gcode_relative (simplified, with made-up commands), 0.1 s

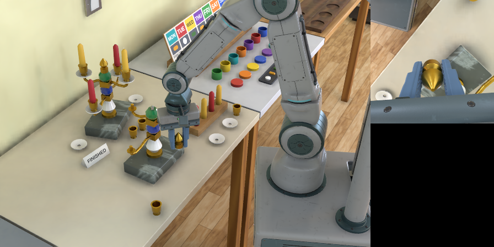R 396 -56 166, 0 0 -100, 93 37 0, 26. Base. Camera 233 1152 1153, 9 -79 -60, -99 -11 -1

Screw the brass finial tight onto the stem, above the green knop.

G91 G1 X11.3 Y-8.1 Z17.4 A-0.1 B-0.6 C0.0 S17.6
